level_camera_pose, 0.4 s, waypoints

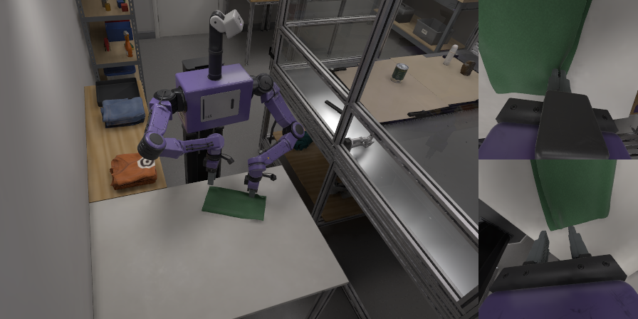R -42 1271 1133, -4 96 -27, -15 -27 -95, 40. L 162 1308 1084, 0 100 0, 19 0 98, 3. Base. Camera 1329, 5 70 71, 100 -7 0
R490818533496596473485473405040 L540827521500600500519500598003 B500500500

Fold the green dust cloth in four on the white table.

L540827517500600500519500598056
